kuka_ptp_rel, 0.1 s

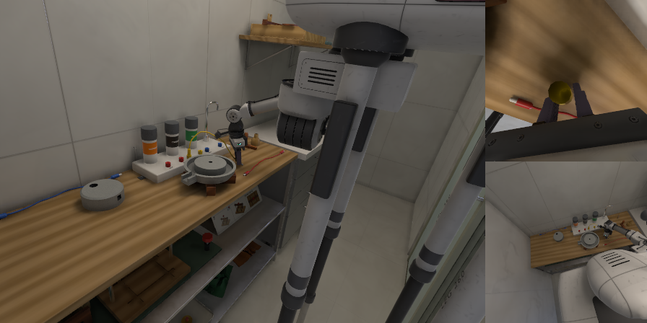R joints 85 98 -111 108 87 -75 -25, 603 -290 825, -10 -11 -99, 74 -68 0, 25. Torso joints 666. Base. Camera 29 607 1325, 47 -77 -43, -82 -56 10

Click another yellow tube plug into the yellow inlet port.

PTP_REL {A1 0.01, A2 -0.07, A3 -0.01, A4 -0.04, A5 -0.03, A6 0.00, A7 -0.01}
GRIP(0.0)
